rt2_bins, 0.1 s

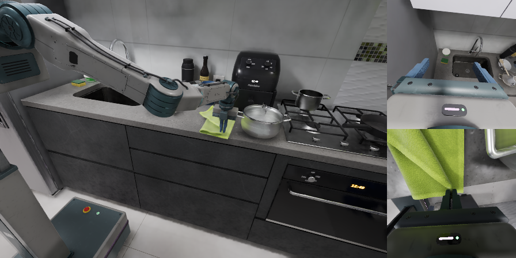R 417 -777 939, 0 0 -100, -9 -100 0, 4. L 426 390 1566, 82 0 -58, 0 -100 0, 110. Camera -368 -835 1411, 82 22 -52, 28 -96 3

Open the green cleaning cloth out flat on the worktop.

0 128 128 127 128 128 128 152 128 128 128 128 128 128 0
